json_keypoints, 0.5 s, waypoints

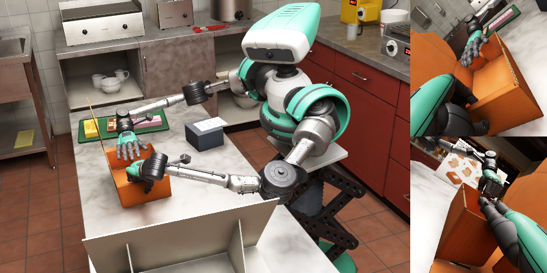R 593 -109 18, -5 55 -83, 13 83 54, 29, tips 56 104 74, 27 143 97, 4 154 102, -18 145 97, -40 123 84. L 608 103 58, 9 -27 -96, -18 94 -28, 3, tips 15 -32 124, 17 -54 123, 7 -46 60, -10 -43 56, -22 -42 51. Base. Camera 749 1283 842, -25 -85 -47, -95 32 -6
{"right": {"points": [599.1, -174.9, 117.6, 589.7, -129.0, 4.4, 596.3, -88.1, 31.2], "thumb": [55.7, 104.1, 74.1], "index": [26.9, 143.2, 96.7], "middle": [4.4, 153.7, 101.7], "ring": [-17.5, 144.6, 97.4], "little": [-40.1, 122.8, 84.4]}, "left": {"points": [596.5, 135.2, 172.5, 605.5, 113.8, 54.2, 609.7, 92.0, 60.8], "thumb": [14.9, -31.7, 123.9], "index": [16.8, -53.7, 122.9], "middle": [6.9, -45.8, 59.8], "ring": [-10.4, -42.9, 56.2], "little": [-21.7, -41.7, 51.0]}, "base": [0.0, 0.0, 0.000]}

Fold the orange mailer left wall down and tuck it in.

{"right": {"points": [602.4, -174.6, 114.1, 592.8, -128.8, 0.9, 599.5, -87.8, 27.6], "thumb": [54.3, 104.1, 74.9], "middle": [4.4, 152.8, 102.3], "ring": [-17.5, 144.7, 97.3], "little": [-40.2, 122.4, 84.8]}, "left": {"points": [600.1, 132.4, 166.2, 605.4, 111.6, 47.7, 609.1, 92.6, 52.9], "thumb": [18.8, -63.7, 109.8], "index": [21.3, -31.8, 111.4], "middle": [6.9, -45.4, 62.9], "ring": [-10.4, -42.9, 56.3], "little": [-22.0, -41.7, 50.6]}, "base": [-0.1, 0.0, 0.000]}
